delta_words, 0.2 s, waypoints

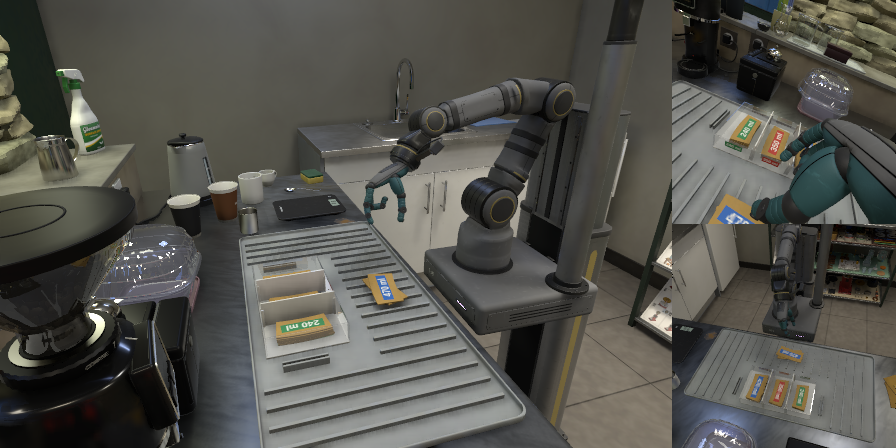R 88 329 773, 5 91 -40, -99 1 -10, 31, tips 13 9 105, 13 70 105, 6 36 62. Base. Camera 509, -1 40 92, 100 3 0

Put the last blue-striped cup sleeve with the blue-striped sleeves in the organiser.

R down 5 open 1t500500500i500499500m500500500 B500500500
